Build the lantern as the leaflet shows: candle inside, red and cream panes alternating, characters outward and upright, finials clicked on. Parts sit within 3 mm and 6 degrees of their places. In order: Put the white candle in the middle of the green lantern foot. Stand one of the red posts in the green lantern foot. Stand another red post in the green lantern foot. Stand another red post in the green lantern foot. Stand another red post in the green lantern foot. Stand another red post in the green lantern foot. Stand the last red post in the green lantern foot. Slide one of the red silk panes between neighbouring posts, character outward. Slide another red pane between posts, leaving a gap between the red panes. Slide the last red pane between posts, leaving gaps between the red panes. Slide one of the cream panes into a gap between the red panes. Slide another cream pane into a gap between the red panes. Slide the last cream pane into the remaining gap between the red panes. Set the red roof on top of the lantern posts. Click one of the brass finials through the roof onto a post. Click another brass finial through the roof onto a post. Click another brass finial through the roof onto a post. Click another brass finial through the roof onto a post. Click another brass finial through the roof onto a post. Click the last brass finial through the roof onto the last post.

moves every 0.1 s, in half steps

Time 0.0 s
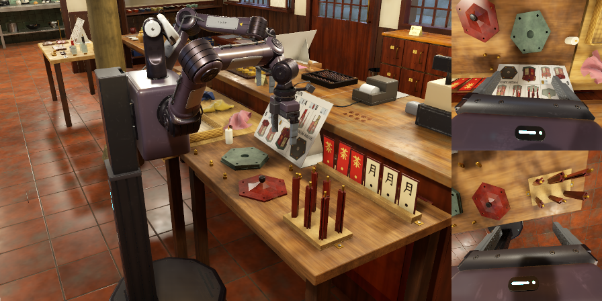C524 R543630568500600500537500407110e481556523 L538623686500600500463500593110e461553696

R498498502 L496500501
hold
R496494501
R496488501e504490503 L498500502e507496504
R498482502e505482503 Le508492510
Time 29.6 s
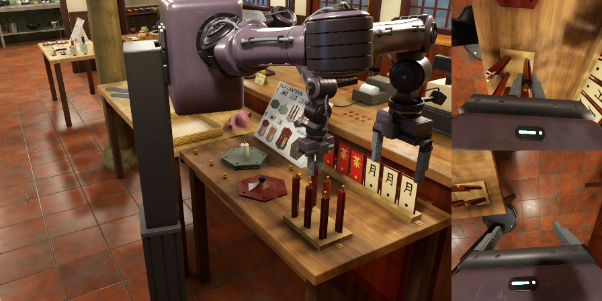C524 R592607461500600500545500411110e540526410 L569663565500600500589500546019e543547618

L484494547500506500500e478498539
L477492569500506500500e463500558
L468492583500506500500e453494568
L460492588500508500500e440498573
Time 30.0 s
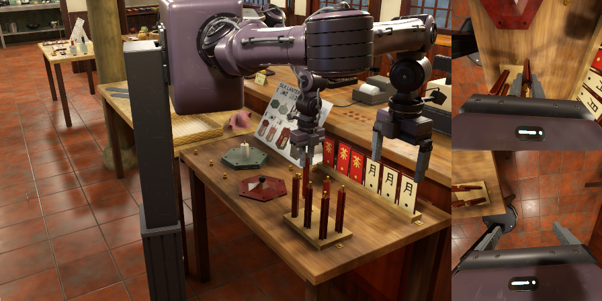C524 R592607461500600500545500411110e540526410 L564661581500600500591500542019e535546631

L455494590500510500500
L451494590500508500500
L450492588500508500500e419496562
L446494583500510500500e411502558
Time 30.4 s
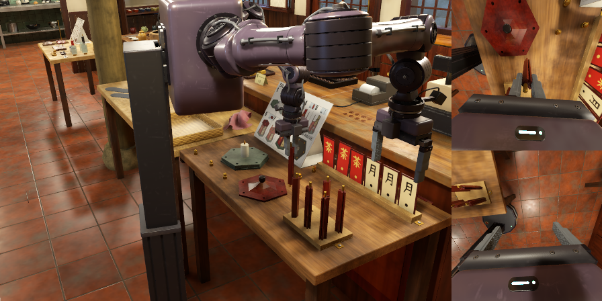C524 R592607461500600500545500411110e540527410 L553660601500600499594500535019e518545646

L442496583500508500500e405504549
L440496585500508500500e402502541
L440496583500508500500
L440498579500508500500
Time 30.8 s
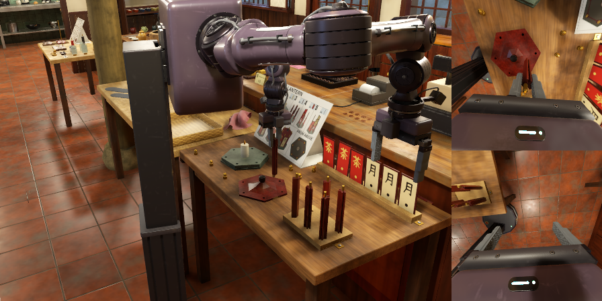C524 R592607461500600500545500411110e540526410 L540659620500600499596500529019e495545656

L438498579500510500500
L436500579502510500500
L436500579502508500500
L436500577500508500500
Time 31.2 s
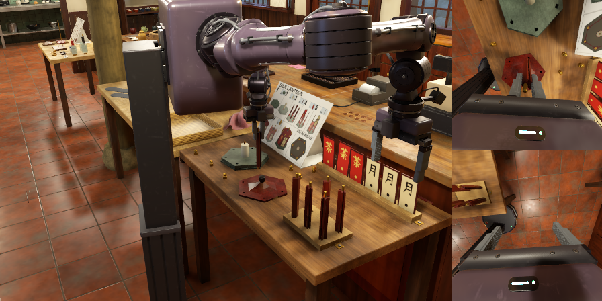C524 R592607461500600500545500411110e540526411 L526659638500600499597500522019e474543659

L436500577500508500500
L436500577500508500500
L438500577500510500500
L438500577502510500500
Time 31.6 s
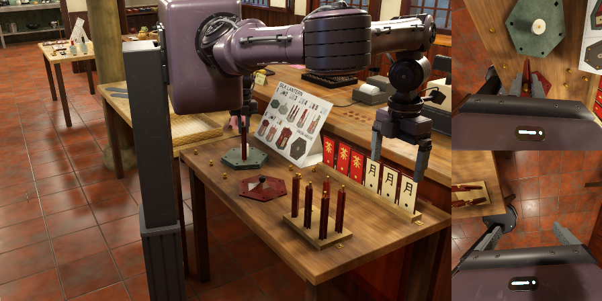C524 R592607461500600500545500411110e540526411 L512659655500600499599500515019e457541656

L438500577502508500500
L438498577500508500500
L442500575500508500500
L453500566502506500500
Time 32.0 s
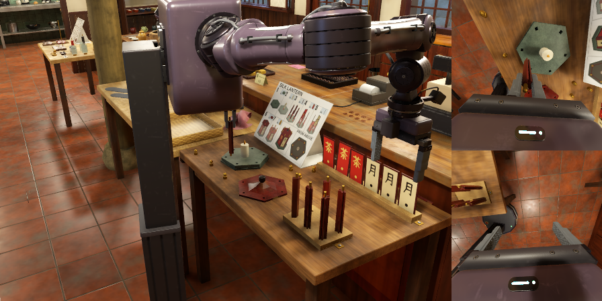C524 R592607462500600500545500411110e540526411 L500660670500600499600500510019e448539653

L463502552502506500500e494502498
L476512531e506506500
L487520511e516506507
L496514502e514504505
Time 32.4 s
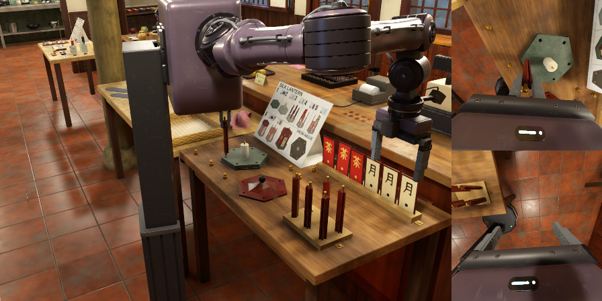C524 R592607462500600500545500411110e540526411 L495663679500600500600500507019e449540653

hold
hold
hold
hold
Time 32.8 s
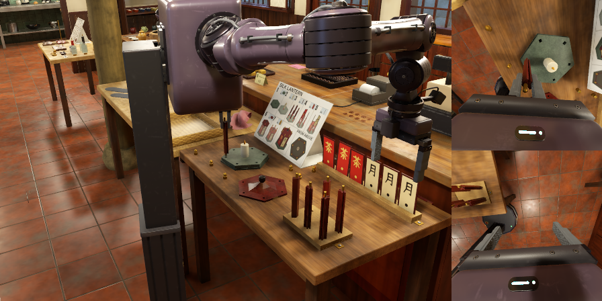C524 R592607462500600500545500411110e541526411 L495663679500600500600500507019e449540653

hold
L500498496
L500498494
hold
hold
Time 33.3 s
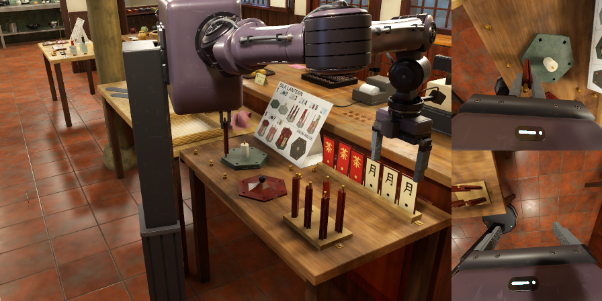C524 R592607462500600500545500411110e541526411 L495663678500600500600500507019e449540653

L498502498
L498506498
L498506498
L498508498e514496509
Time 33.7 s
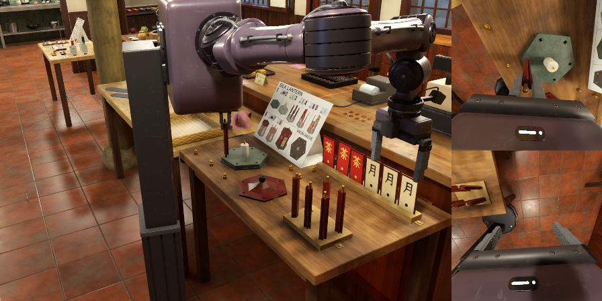C524 R592607462500600500545500411110e541526411 L495664678500600500600500507019e450540654

L498510500
L498510498500502500500
L498510498
L498512498
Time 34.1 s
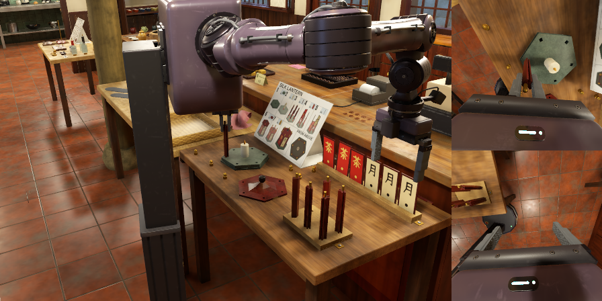C524 R592607462500600500545500411110e541526411 L495667678500600500600500506019e453540655

hold
hold
hold
L498500498500500500517
hold
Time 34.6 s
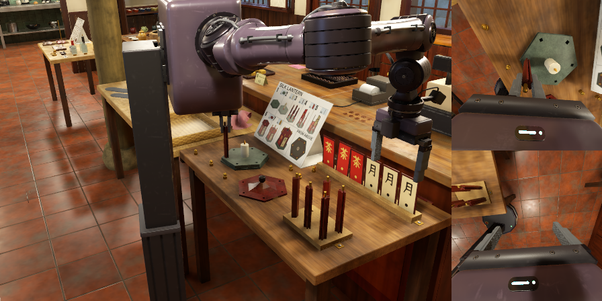C524 R592607461500600500545500411110e540526411 L495668678500600500600500506019e454540655

hold
hold
hold
hold
L498486498
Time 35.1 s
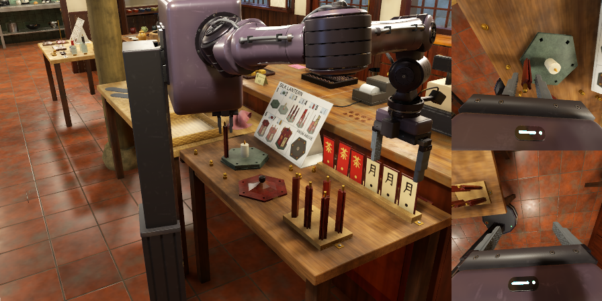C524 R592607462500600500545500411110e540526411 L495668678500600500600500506036e454540655

L498462500
L500442498
L498430496
L505432482500504500500
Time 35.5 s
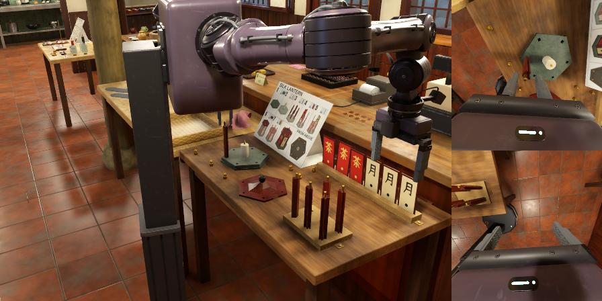C524 R592607462500600500545500411110e540526411 L495657678500600500600500506036e445538652

L516442463498510500500
L529460443498516500500
L540480424500520500500
L544494412500524500500
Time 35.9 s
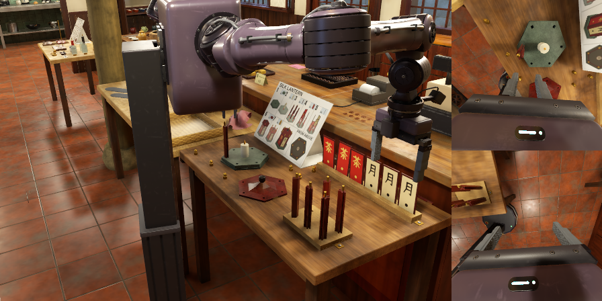C524 R592607461500600500545500411110e541526411 L500648669500600499600500497036e442536650

L549500410500524500500
L550502410500524500500
L549504410500526500500
L550504410500526500500
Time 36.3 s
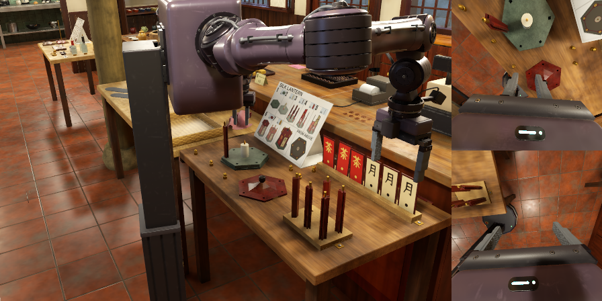C524 R592607461500600500545500411110e541526411 L511648649500600500598500478036e451538654

L550502410500526500500
L551502410500526500500
L551502410500524500500
L551502410498524498500
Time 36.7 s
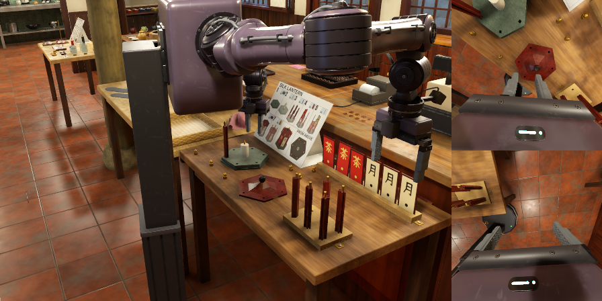C524 R592607461500600500545500411110e540526411 L525649626500600500590500457036e469543658

L550502412498524498500e604520499
L548502412500526500500
L549502410500526500500
L545504408500524500500
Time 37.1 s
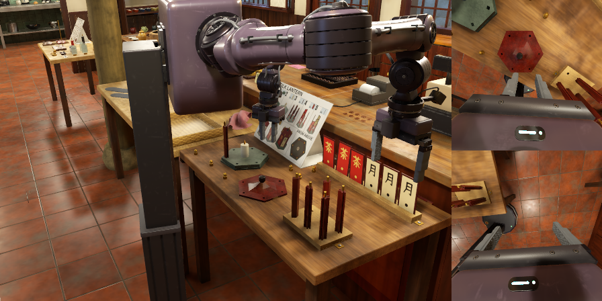C524 R592607461500600500545500411110e540526411 L536650606500600500580500440036e493548657

L543502408500524500500
L541502406500526500500
L537502406500526498500e601518445
L535502406500524498500
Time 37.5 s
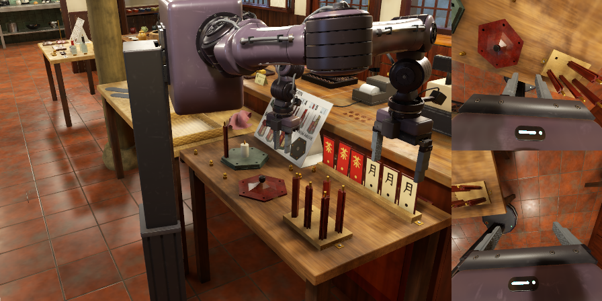C524 R592607461500600500545500411110e540526411 L546651585500600500567500426036e516553646

L531502405500524500500
L525502407498524500500
L518502415498522500500
L509500430500518500500
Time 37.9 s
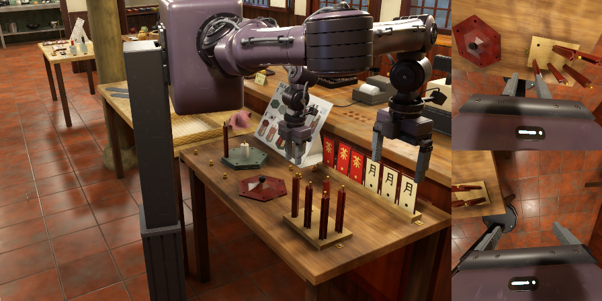C524 R592607461500600500545500411110e540526410 L552652564500600500552500415036e533557631

L505500448500514498500e538496452
L502500468498508498500e526488467
hold
L500498500500500500500
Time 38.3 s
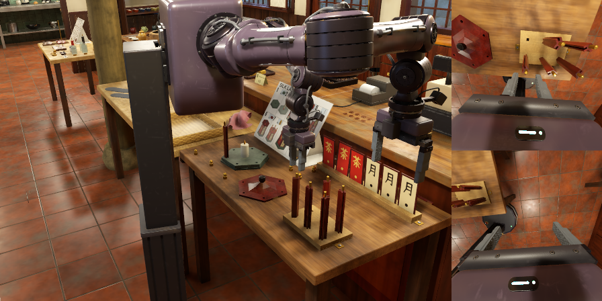C524 R592607461500600500545500411110e540526411 L553652556500600500546499411036e538556624

hold
L498498502
hold
hold
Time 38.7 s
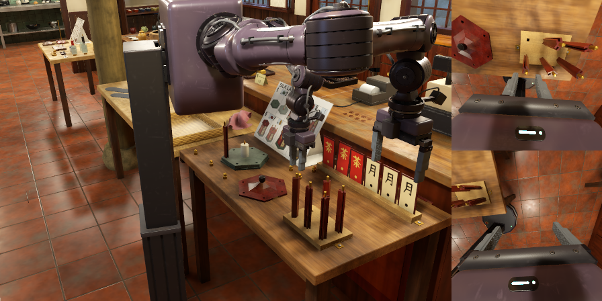C524 R592607461500600500545500411110e540526411 L553652556500600500546500411036e539556624

L496500504
L496500506
hold
hold
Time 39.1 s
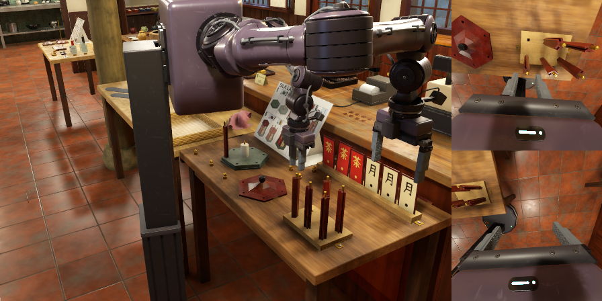C524 R592607461500600500545500411110e540526411 L553652557500600500546500411036e538556624

hold
L498520502
L496542502
L496554502
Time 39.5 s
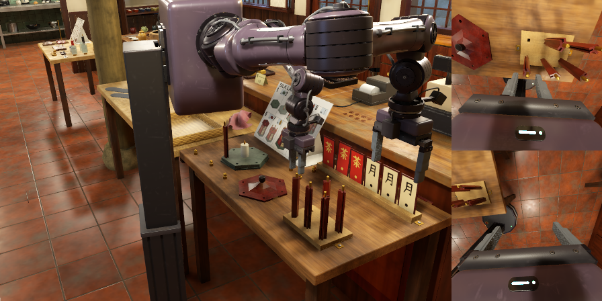C524 R592607461500600500545500411110e540526411 L553655557500600500546500411036e538559623

L498556500
L498550502
L498538502
L496520502
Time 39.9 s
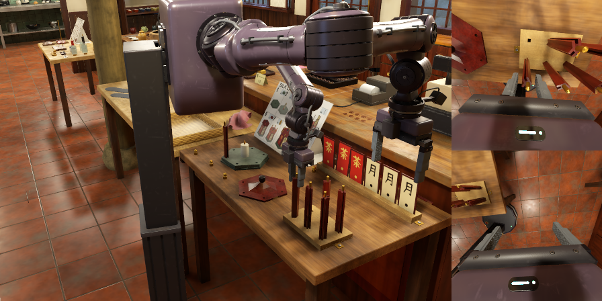C524 R592607461500600500545500411110e540526411 L553668557500600500546500411036e537564621

hold
hold
L498498500500500500473
hold
